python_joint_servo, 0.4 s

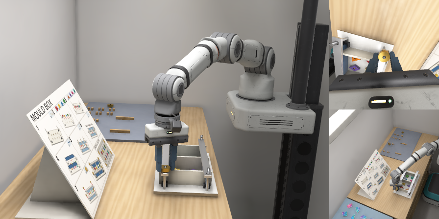R joints -61 73 35 0 73 130, 432 659 82, 0 0 -100, 94 35 0, 28. Torso joints 586. Base. Camera 431 1721 537, 1 -96 -27, -100 -2 4
arm.servo_j([-1.057, 1.269, 0.603, 0.001, 1.271, 2.266])
arm.gripper.move(0.028)
torso.move(0.586)
base.move(0.000, 0.000, 0.000)

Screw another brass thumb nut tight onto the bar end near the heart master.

arm.servo_j([-1.056, 1.275, 0.592, 0.002, 1.277, 2.552])
arm.gripper.move(0.000)
